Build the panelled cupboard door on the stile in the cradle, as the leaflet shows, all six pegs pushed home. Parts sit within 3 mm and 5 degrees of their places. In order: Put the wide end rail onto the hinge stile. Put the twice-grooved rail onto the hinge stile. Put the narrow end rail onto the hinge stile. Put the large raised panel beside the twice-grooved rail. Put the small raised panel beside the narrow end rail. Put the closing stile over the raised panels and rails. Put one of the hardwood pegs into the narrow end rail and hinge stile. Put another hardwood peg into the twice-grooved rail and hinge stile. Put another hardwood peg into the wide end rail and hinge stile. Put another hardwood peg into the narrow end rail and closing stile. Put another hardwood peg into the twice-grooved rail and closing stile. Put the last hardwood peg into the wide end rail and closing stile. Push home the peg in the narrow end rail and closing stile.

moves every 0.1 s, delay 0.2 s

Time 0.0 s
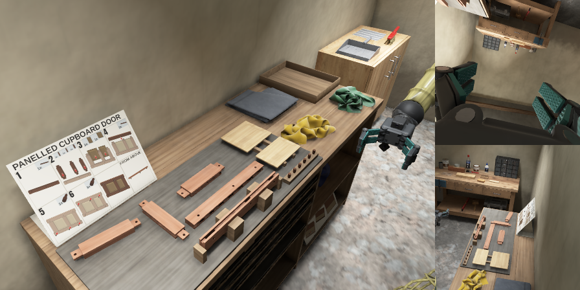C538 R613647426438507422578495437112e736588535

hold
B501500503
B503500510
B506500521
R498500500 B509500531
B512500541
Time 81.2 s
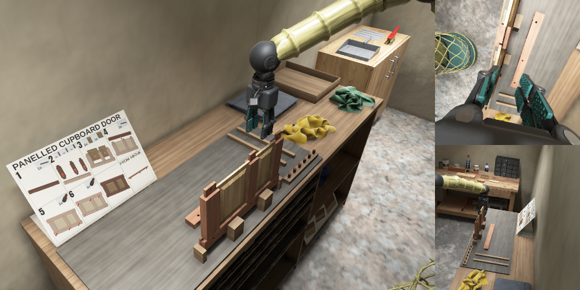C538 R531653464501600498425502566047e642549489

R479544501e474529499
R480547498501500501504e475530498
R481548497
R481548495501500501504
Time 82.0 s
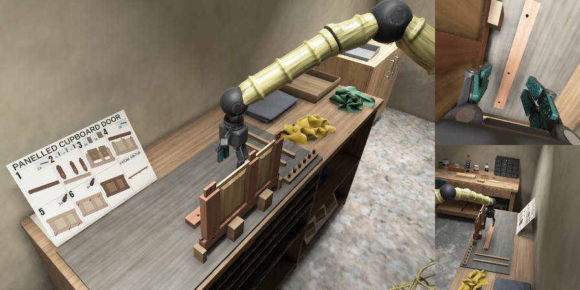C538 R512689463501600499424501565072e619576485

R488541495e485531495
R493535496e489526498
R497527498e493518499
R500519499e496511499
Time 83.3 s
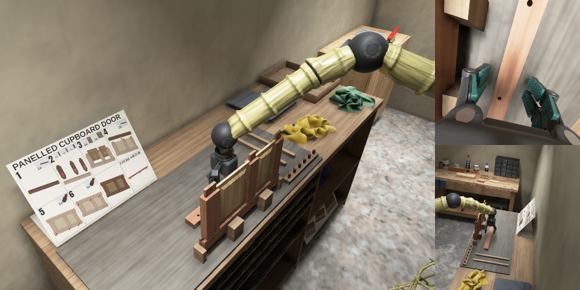C538 R506716461500600499424500565075e608596481

R499512499
R500507499
hold
hold
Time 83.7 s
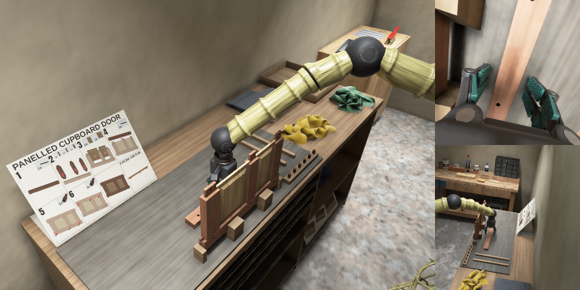C538 R505721460500600499424500565075e606600480

R500499500500499501460
R500500500500499501460
R500500500500500500460
R500500500500500500460
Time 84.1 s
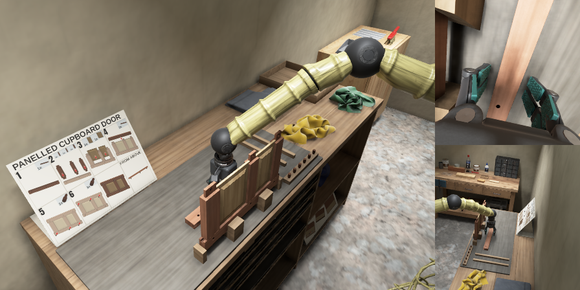C538 R505721460499600499424500565070e606600480

R499499500501500500490
R499490500501500500490
R500481500500500500490
R501475500e505487504
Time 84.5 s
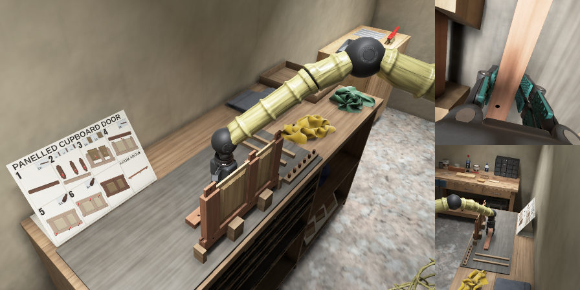C538 R505721460499600499424500565045e606600480

R501476499
R500485500
hold
hold
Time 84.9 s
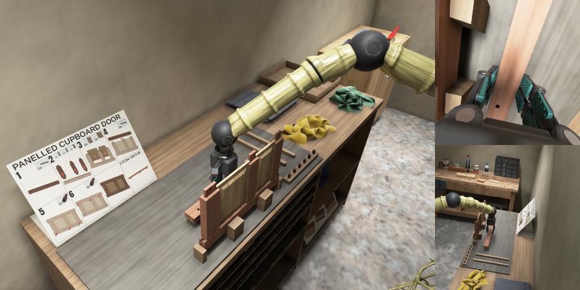C538 R505712460499600499424500565045e609595481

hold
hold
Re501507510
Re503514520
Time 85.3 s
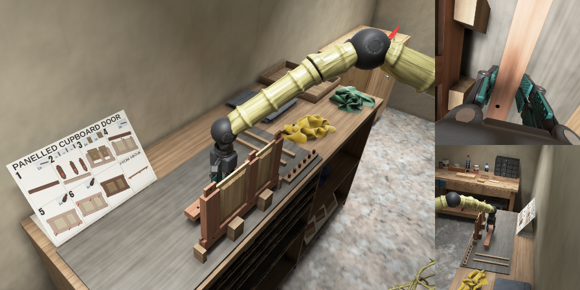C538 R505711461499600499424500565045e609594481

Re504518523
Re504520523
R501500499e504521522
Re504522521
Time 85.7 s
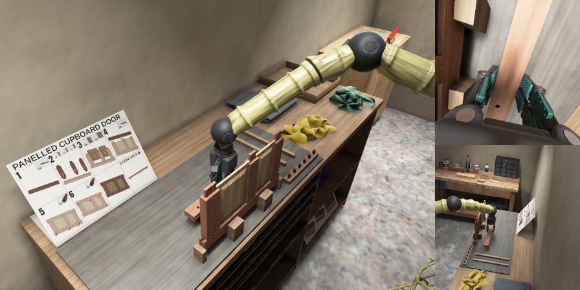C538 R505711461499600500424500565044e610599488

Re504524520
Re504526519
R500489500503501503500e506508514
R500472501509502508500e509476505
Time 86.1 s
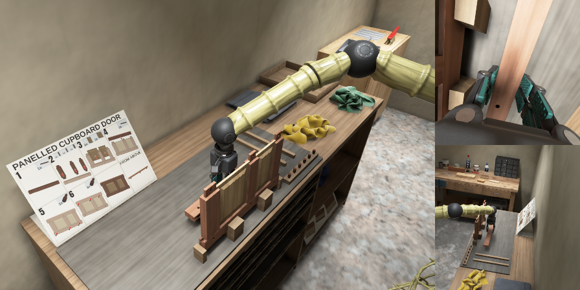C538 R505711460499600500424500565044e612608497

R501459502512502511500e512455499
R503457502513501512500e513452496
R502458503512501512500
R500459504512502512500
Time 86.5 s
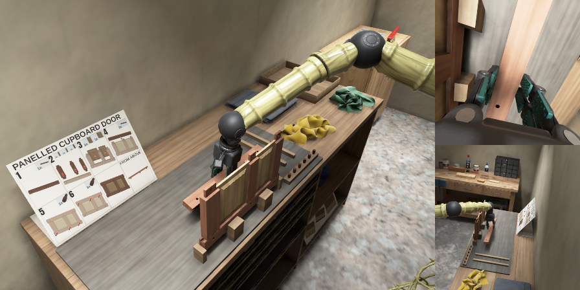C538 R505699461487598512427482565045e615602500

R501458503513502512500e512456485
R502457502513502511500e512459483
R501457502513502511500e512460481
R501458503513502512500e512462479
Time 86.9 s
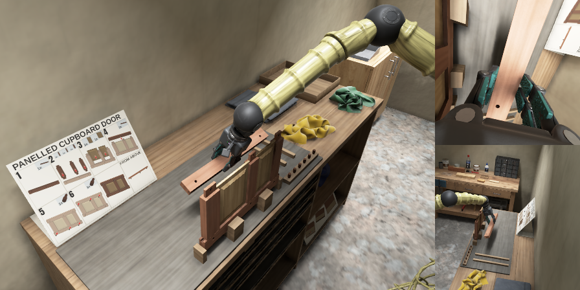C538 R506682463469590530434457561045e621582496

R501458502513502512500e512464478
R502458502512502512500e512467477
R502457503513502512500e512468476
R502458502513502512500e511471476
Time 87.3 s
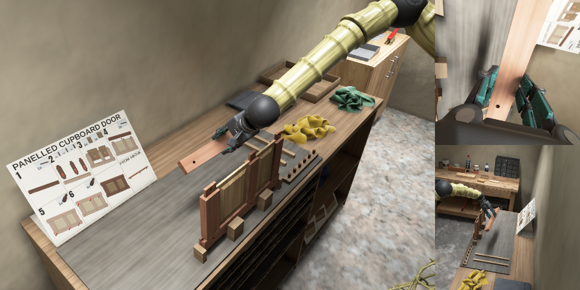C538 R506664464455576546445435553045e627566488

R501457502513502512500e511473476
R501458502513502512500e510476475
R501469501509502509500
R501485500504501504500
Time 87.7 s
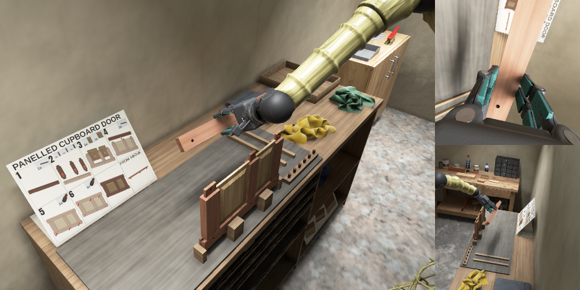C538 R507646465444557560460418541045e632553478

hold
R500500501501500500500
hold
hold
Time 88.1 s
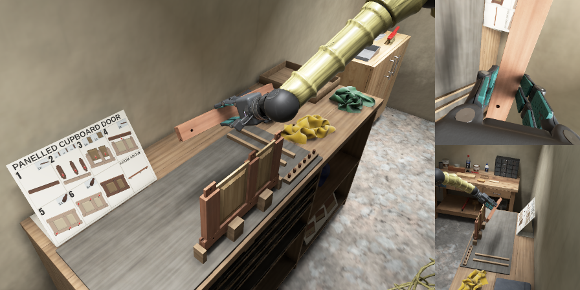C538 R507640466442550564466414537044e634548473

hold
B498500501
B489500509
B474500521
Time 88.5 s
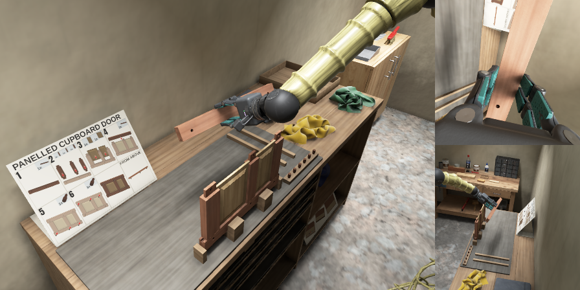C538 R507640466442550564466413536044e634548473

R503496495 B461499532
R504495493 B456498537
B459499533
B471499521
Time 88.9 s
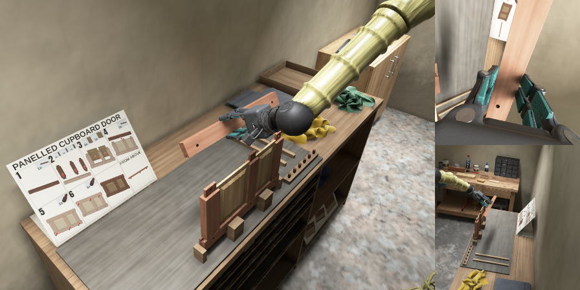C538 R513640446437550560463413534044e638549464

B486500510
R498502505
hold
hold
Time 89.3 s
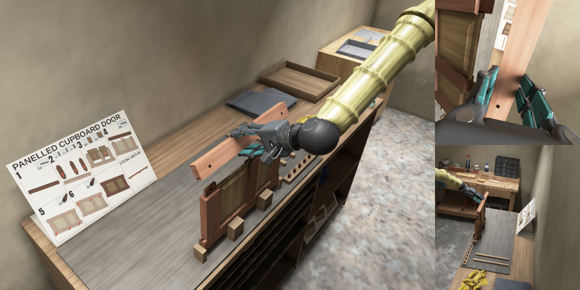C538 R519640429434550557462413532044e643549452

R502500499
R500509503499499501500
R499518506498499502500
R500518505
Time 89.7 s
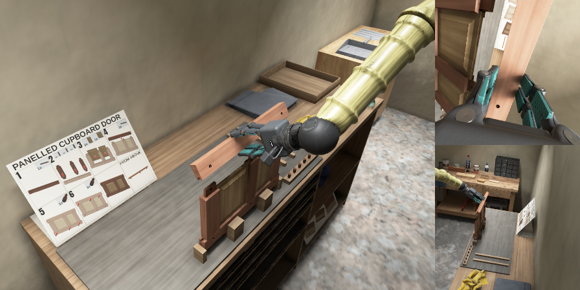C538 R519641430434550556462413532044e643549453

R501514501
R501509498e495506502
R501507498e496505503
R500505501e498502501
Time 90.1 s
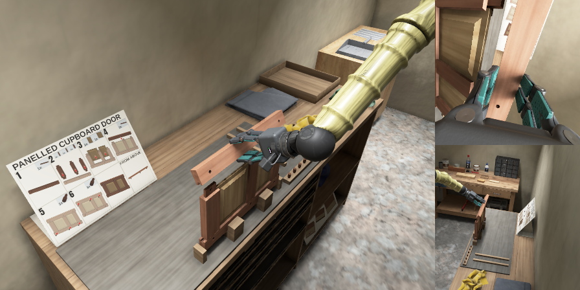C538 R518648432433550555463413533045e641551454

Re500501499
hold
hold
R500499499
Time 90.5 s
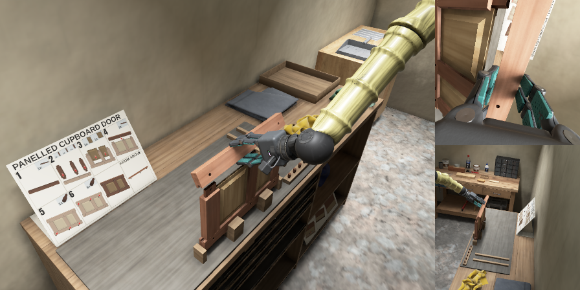C538 R518650432433550555463413534044e640553455

hold
hold
hold
hold
R500504498501500500500
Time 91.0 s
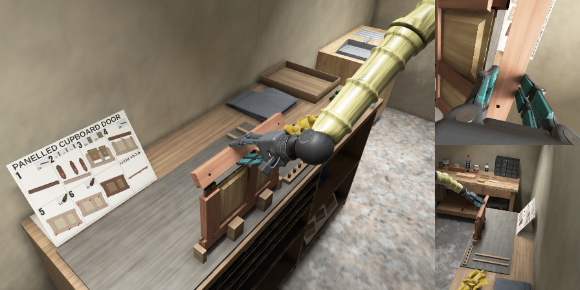C538 R518650432433550555463413533044e640553455

R500507495502500499500
R502506494
R505502495502501501500
R506501496505500506500
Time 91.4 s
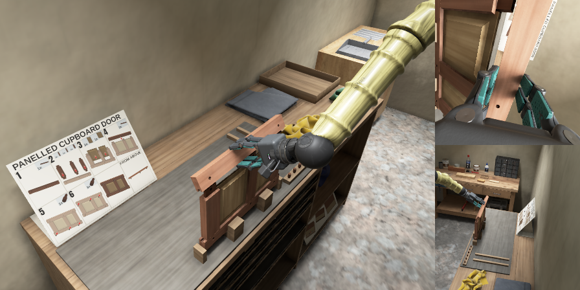C538 R518652430433550555462413532044e639553453

R505502496510500511500
R504504496513500513500e490504472
R503504496513500514500
R504504497513500514500
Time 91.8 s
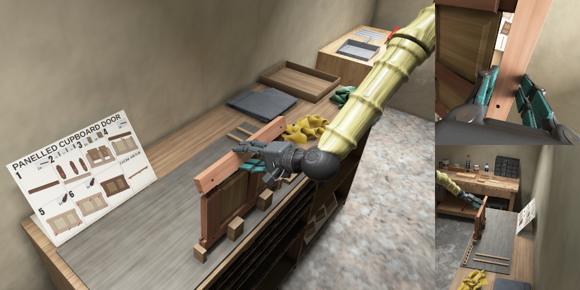C538 R520653429428536560473407524044e638553447

R504503498512500514500e488513472
R503502497511500512500e487517488
R501503498509500509500e486519502
R500502501505500506500
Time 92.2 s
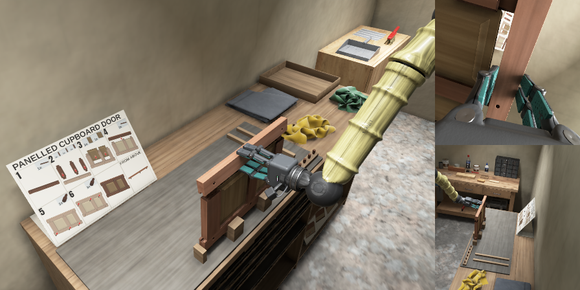C538 R522655428423510564493401507045e633557435

R500501501503500504500
R501499499
hold
hold
